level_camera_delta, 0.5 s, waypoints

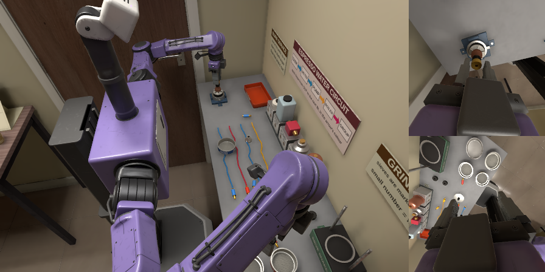R 115 566 230, 0 100 0, -69 0 -73, 94. L -2 763 1092, 0 100 0, -34 0 -94, 32. Base. Camera 888, -6 73 68, 100 9 0

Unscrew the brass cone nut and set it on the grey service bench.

R500500500 L500500500500651500500 B500500500
